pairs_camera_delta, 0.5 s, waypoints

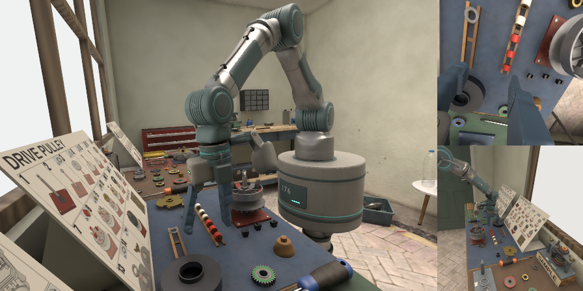R 11 164 469, 12 97 19, 92 -18 34, 73. Base. Camera 300, -5 -99 -16

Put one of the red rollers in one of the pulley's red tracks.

position x=-4 y=+32 z=+19 rotation rx=+0.2 ry=+0.0 rz=+0.0 grip=-49 | base forward=+0 left=+0 turn_left=+0.0
